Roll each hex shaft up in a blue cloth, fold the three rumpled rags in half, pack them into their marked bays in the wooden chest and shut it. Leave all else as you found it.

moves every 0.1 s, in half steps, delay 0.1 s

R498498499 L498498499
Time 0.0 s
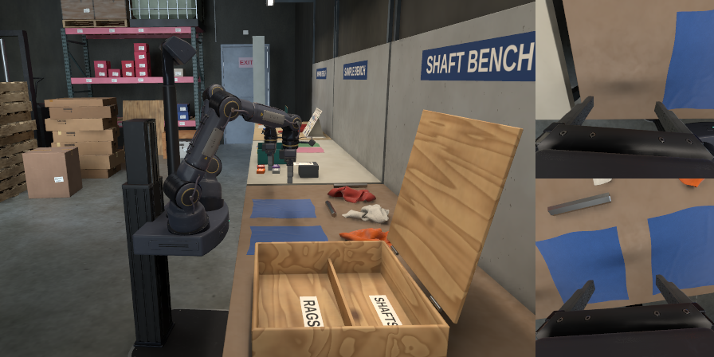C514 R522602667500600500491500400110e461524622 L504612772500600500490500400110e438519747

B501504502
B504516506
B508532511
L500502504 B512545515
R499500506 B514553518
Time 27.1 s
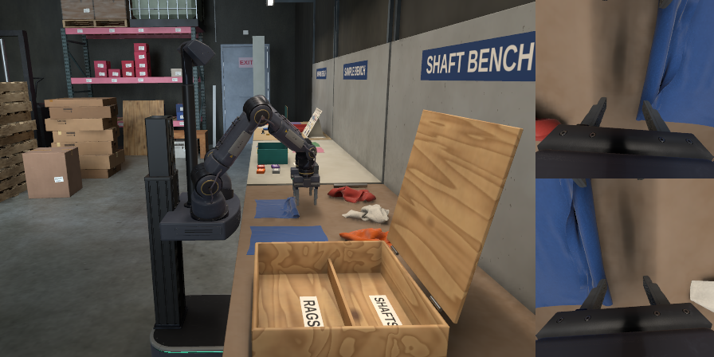C514 R541636686500600499600500499064e490532648 L540636724500600500400500500064e492534769

R487512500500500500500 L487512500
R482506500 L482506500
R478500500 L479502501
R476500499 L477502502
R478504500 L478504500
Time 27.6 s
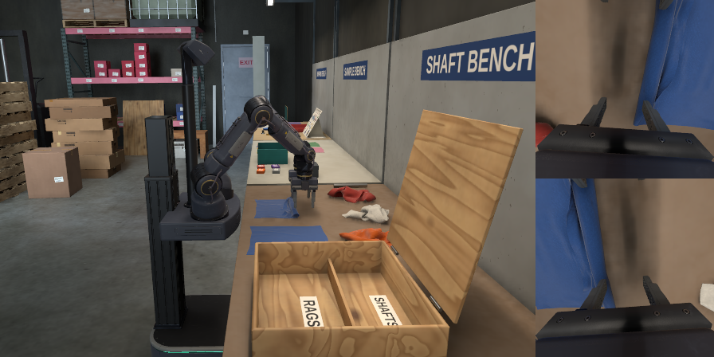C514 R537638686499600499600501499064e489531648 L536638724500600500400500500064e490533769

R480508499 L479508501
R482510500 L482512500
R482514500 L482516500
R482520500 L482520500
R482526500 L482526500
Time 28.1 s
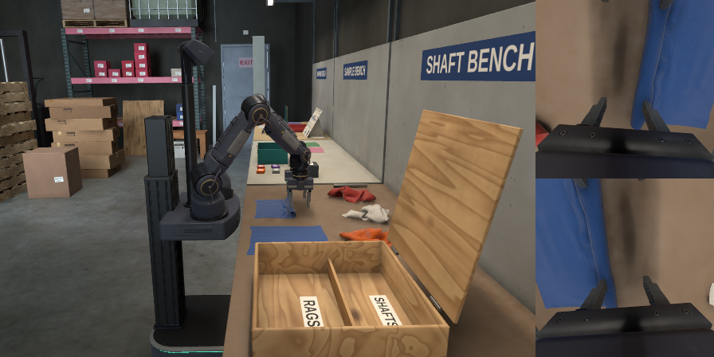C514 R533638686499600499600501499064e487529647 L532638724499600500400499500064e489532769

R485530499 L484530501
R487534500 L487534500
R491536500 L493536501
R496534498 L494516499
R494518499 L493502501
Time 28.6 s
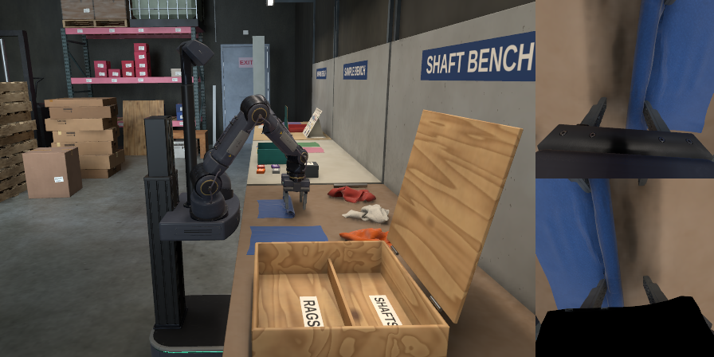C514 R529643686497600499600503499064e488531648 L529644724499600500400499500064e490533769

L493500501
L496500500
hold
hold
R496488500501500498500 L495490497
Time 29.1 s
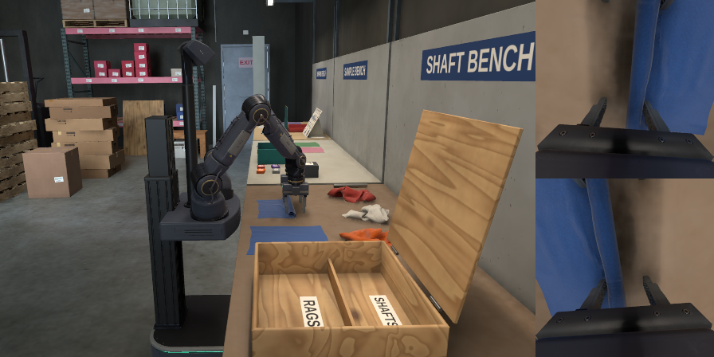C514 R528644686499600499600501499064e488530649 L528644724500600500400500500064e489533768

R493478501 L491480495
R493472501501498498500 L492472494
R495474502 L495470497
R499472502 L498470499
R499472502 L500472500
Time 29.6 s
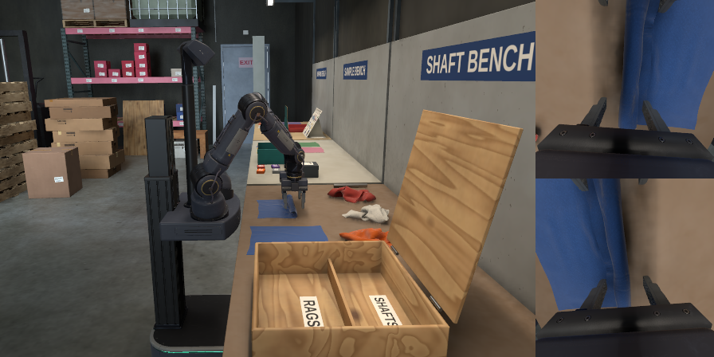C514 R528637687500600500600500500064e484527647 L527637724500600500400500500064e486530769

L500482500
R498494499 L498494499
hold
hold
hold
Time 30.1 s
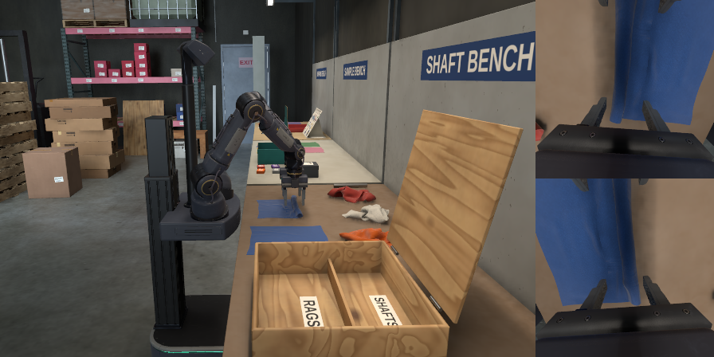C514 R528635687500600500600500500064e483527646 L527635723500600500400500500064e485529770

hold
hold
hold
hold
R501502503500500500460 L501500498501500498460
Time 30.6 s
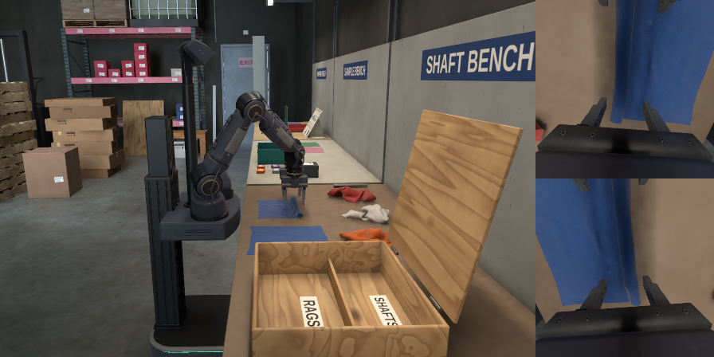C514 R528635687500600500600500500064e483527646 L527635723500600500400500500064e485529770

R505502503500500500460 L505500496501500498460
R505502503501500498460 L505502496500500500460
R504502502 L502504496
R500506500500500500460 L500506500
R500508500500500500472 L500508500500502500464
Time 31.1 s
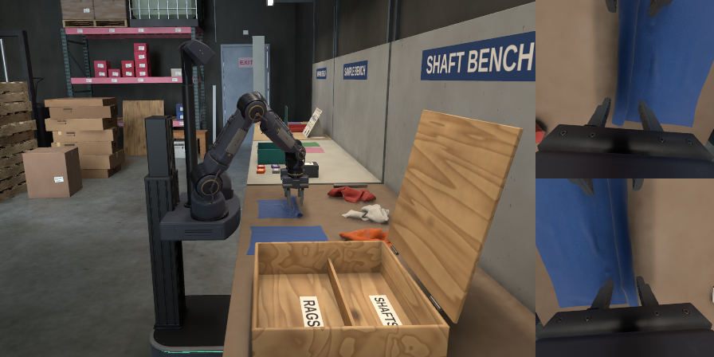C514 R529636687500600500600500500027e484527647 L528636723500600500400500500035e486530769

hold
hold
hold
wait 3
R498500499
R498502499 L498502499
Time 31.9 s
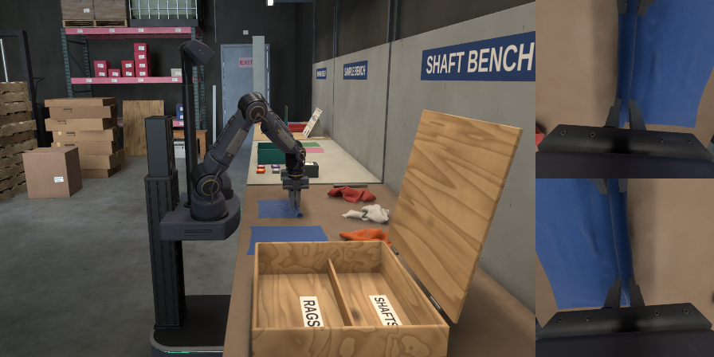C514 R529637687501600500600499500014e484528647 L528637723500600500400500501014e487530769

R498504499 L498504499
R500504500 L497504501
R497504501 L497504501
R497504501 L497504501
L498504499
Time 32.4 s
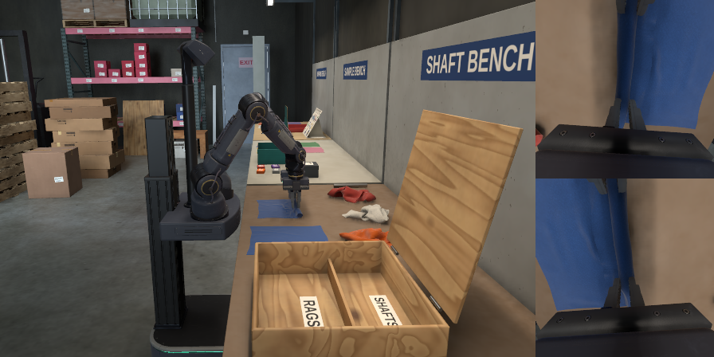C514 R529638687501600500600499500014e485528647 L528638723500600500400500501014e487531769

hold
hold
hold
R494504499 L496504500
R489504499 L488504501
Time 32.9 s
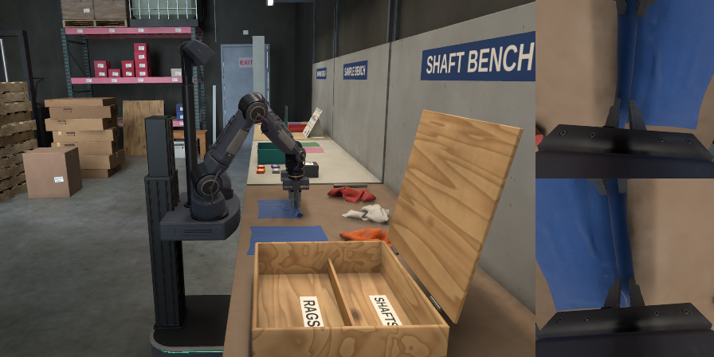C514 R529638687501600500600499500014e485528647 L528638723500600500400500501014e487531769

R483502498 L484502501
R480502499 L479504501
R479502501 L480504499
R479504501 L479504501
R479504501 L481504502
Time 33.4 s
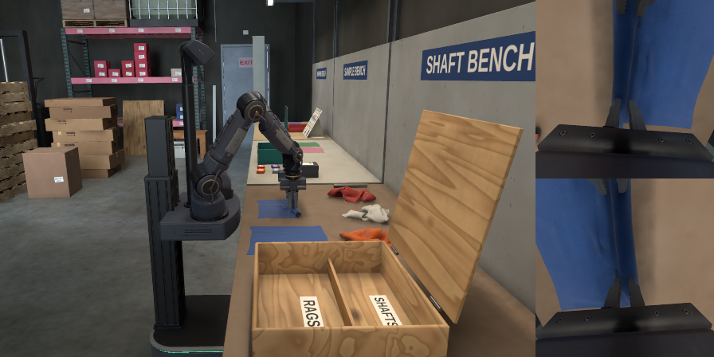C514 R525638687501600500600499500014e483527647 L524638723500600500400500501014e485529769

R480504499 L482504500
R480504499 L482502500
R480504499 L480502499
R480504499 L480504499
R480504499 L479504501
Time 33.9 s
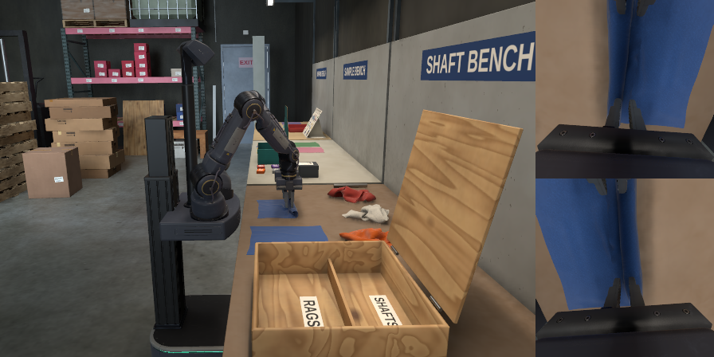C514 R521638687501600500600499500014e481525646 L520638723500600500400500501014e483528769

R480504499 L484502501
L489500499
hold
hold
hold
R496496498499500502506 L500492500500498500506
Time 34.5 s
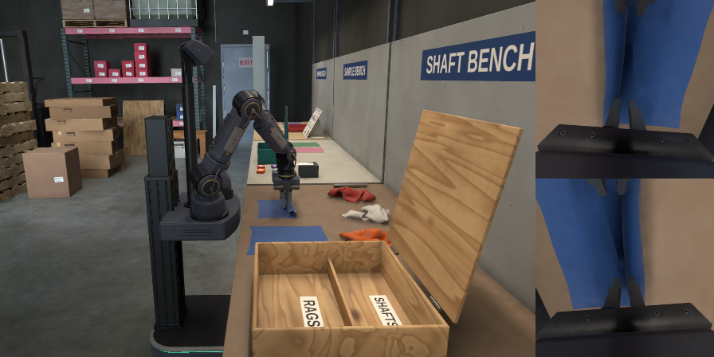C514 R519638687501600500600499500014e480525646 L518638723500600500400500501014e482528769

R495490497498500504500 L502484501
R500488500 L509484500
R509490500 L515490501
R525496499502502501500 L527496500
R537498499 L538498501
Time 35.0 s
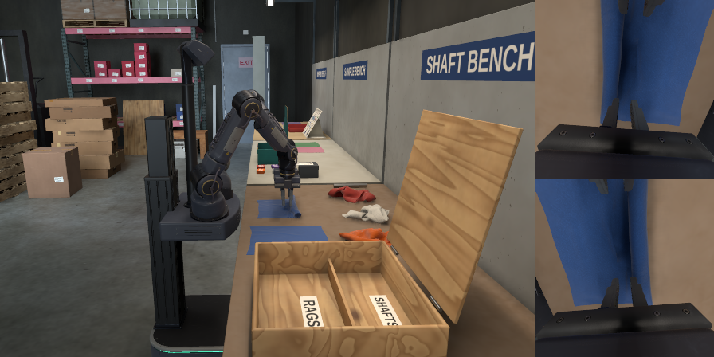C514 R521636687499600500600501500020e480525646 L522636723500600500400500500020e483528770

R541498499500500500500 L540498500
R542498501 L538500499
R536502500 L537500499501500498500
R534504499 L534504499
R523506498 L522504500
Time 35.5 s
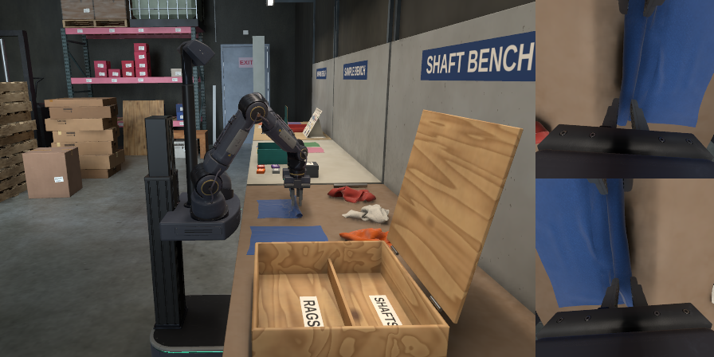C514 R532636687499600500600501500020e486529647 L532636723500600500400500500020e488531768

R512506499 L511508501
R503508499 L504508502
R500510500 L500510500
R500508500 L498508499
hold
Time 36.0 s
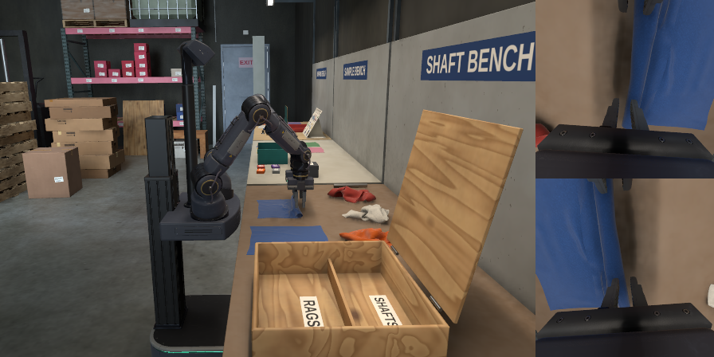C514 R534638687499600500600501500020e488530647 L534638723500600500400500500020e490533768

hold
hold
R491504500 L491504500
R484504501 L485504499
R479504501 L482504500
R480506499 L482504500
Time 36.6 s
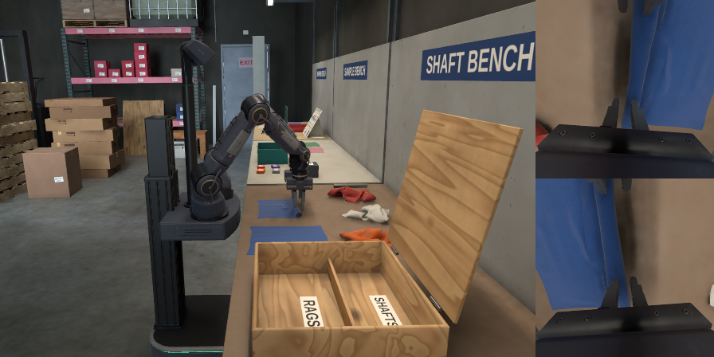C514 R532638687499600500600501500020e487529647 L532638723500600500400500500020e489532768

R482506500 L482504500
R480506499 L482504500
R480504499 L482504500
R480504499 L480504499
R480506499 L480502499
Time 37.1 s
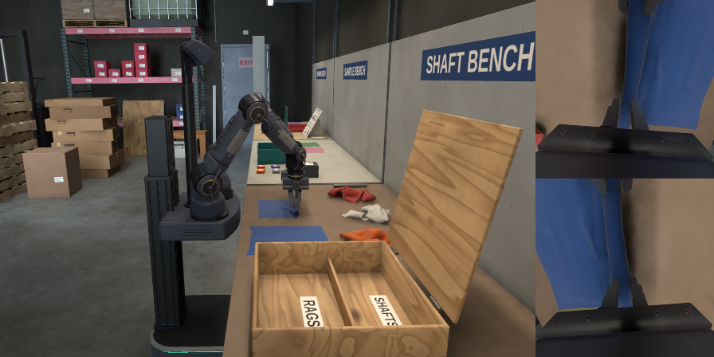C514 R528638687499600500600501500020e485528647 L528638723500600500400500500020e487531768

R480506499 L482502500
R480506499 L482500500
R483504498 L482498500
R483504498 L482498500
R482502500 L483500498
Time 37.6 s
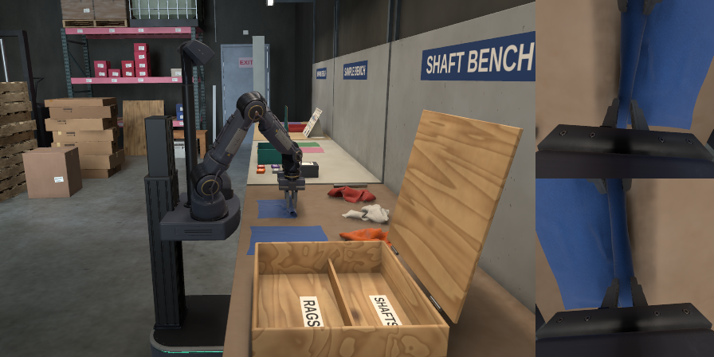C514 R524639687499600500600501500020e483527647 L524638723500600500400500500020e485529769

R481498502 L482500500
R482498500 L482500500
R487500500
L494502499
hold
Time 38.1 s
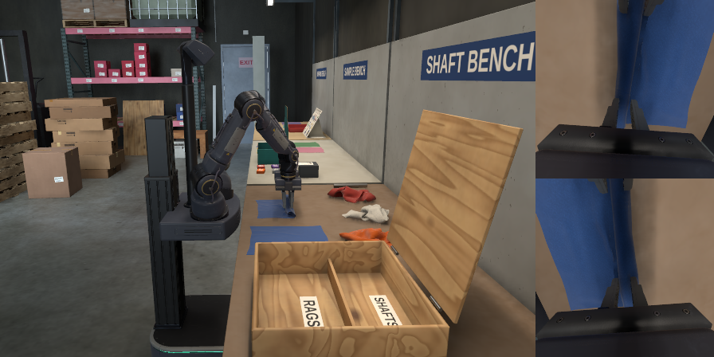C514 R521638687500600500600500500020e481526646 L521638723501600500400501500020e483528769

hold
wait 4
R500494500499500506526 L497498501501500507526
R502490501499500511500 L500492500500500513500
R506490501501500516500 L504492500501500516500
R504494500500500518500 L504494500500500518500
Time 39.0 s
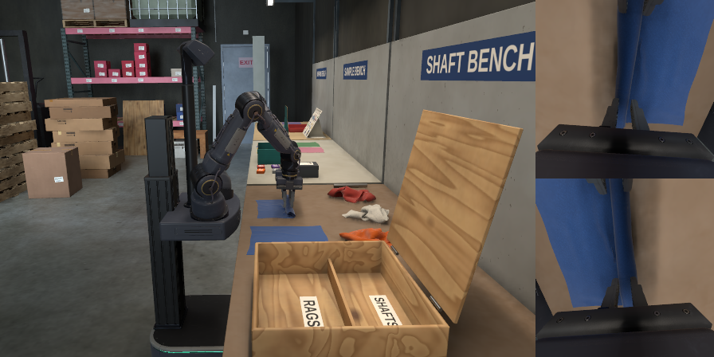C514 R521637687493600500600507500024e483527646 L521637723493600501400493500035e485530769

R504498500501500521500 L505498498499500520500
R506500501501500521500 L507500499499500520500
R509502500501500521500 L509502500501500521500
R507502499499500520500 L507502499501500521500
R503502499500500518500 L503502499500500518500
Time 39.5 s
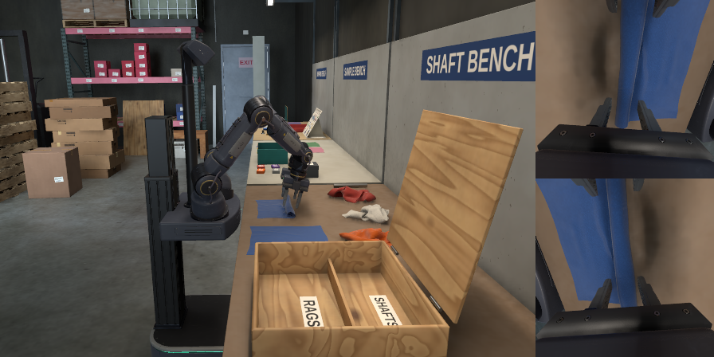C514 R524637687475597500597525499046e491533646 L524637723475597501403475500046e493536769

R498504499502500514500 L498504499499500515500
R496508500500500509500 L496508500500500509500
R496512500499500506500 L496510500500500504500
R493514501 L493514501500500504500
R491514500501500503500 L491514500
